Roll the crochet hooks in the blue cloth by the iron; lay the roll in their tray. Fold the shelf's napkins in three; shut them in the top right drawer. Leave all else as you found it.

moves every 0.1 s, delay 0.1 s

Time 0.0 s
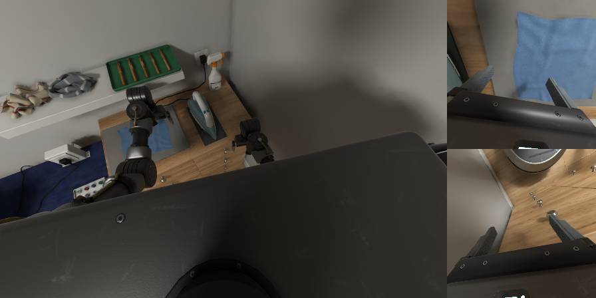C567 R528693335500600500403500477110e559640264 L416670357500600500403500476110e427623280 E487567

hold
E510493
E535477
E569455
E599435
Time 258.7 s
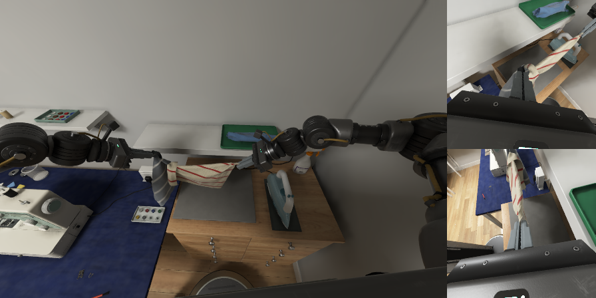C545 R514617344424565505506500600002e622556315 L434605347559564549564500423001e349555271 E495545

L520501498e507499514
L511500499e504498508
Le501498502
hold
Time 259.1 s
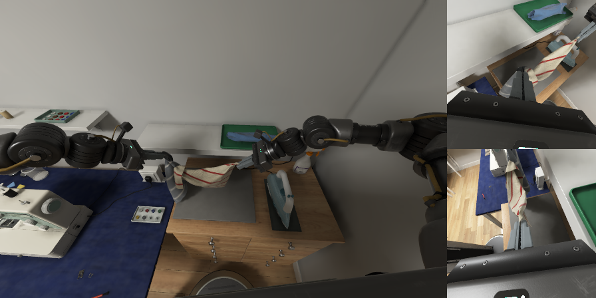C545 R514617344424564505506500600002e622556315 L441605347558564550565500424001e350555275 E495545

hold
hold
hold
L434501505
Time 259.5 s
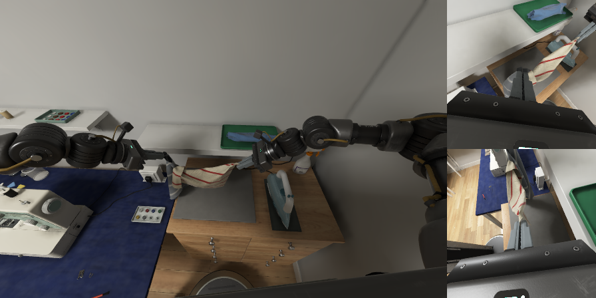C545 R514618344424565505506500600002e622556315 L441605347559564550565500424001e351555275 E495545

L374500508
L390499502
L457499498
L534501499e505498515
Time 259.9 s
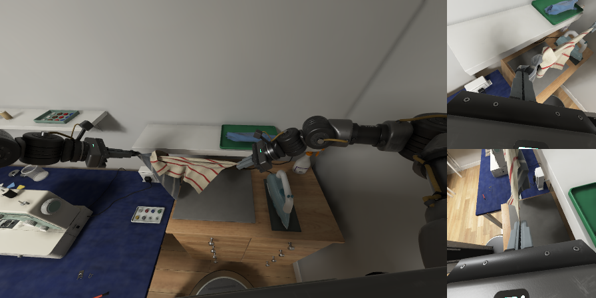C545 R513617344423564505506500600002e622556316 L406605349560563549564499423001e344555257 E495545

L585499500e513498540
L578498499
L536498498
hold
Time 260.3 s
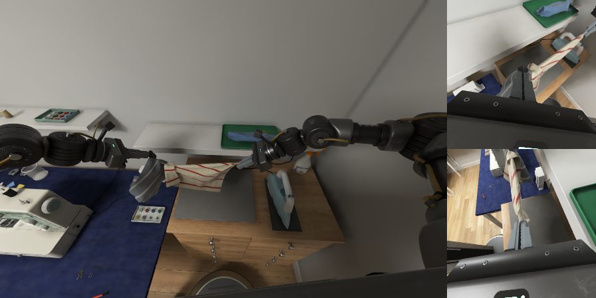C545 R513617344423564505506500600002e620555314 L429604348558565550565500424001e345554267 E495545

L493500496
hold
hold
L506499502
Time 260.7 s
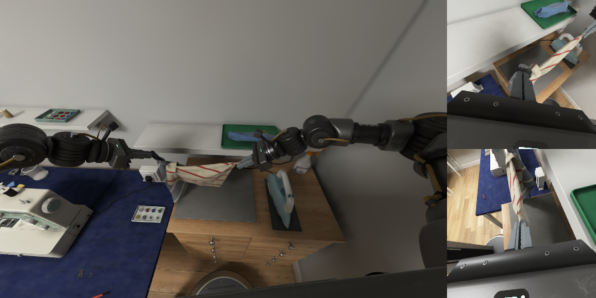C545 R514617344424565505506500600002e624556316 L430605348559564550565500424001e348554268 E495545

L507499502
L504499501
L500500500
hold
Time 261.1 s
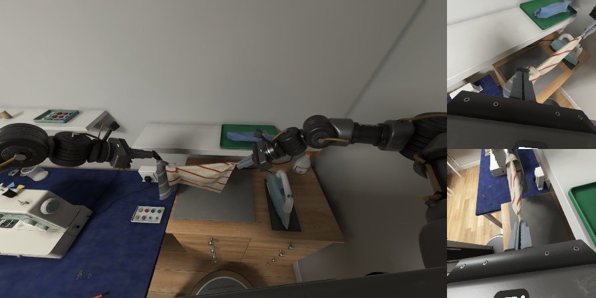C545 R513617344424564505506500600002e621556315 L430604348558564550565500424001e346554268 E495545

L500500500
hold
hold
hold
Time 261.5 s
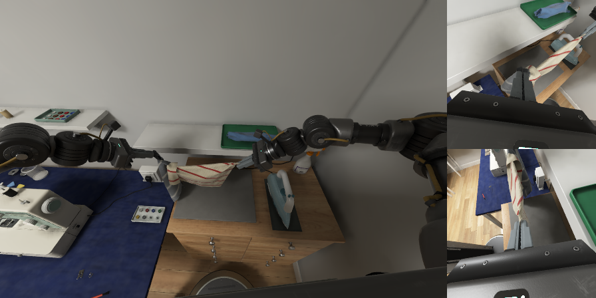C545 R514617344424565505506500600002e622556315 L431605348558564550565500424001e348554269 E495545

hold
hold
hold
hold
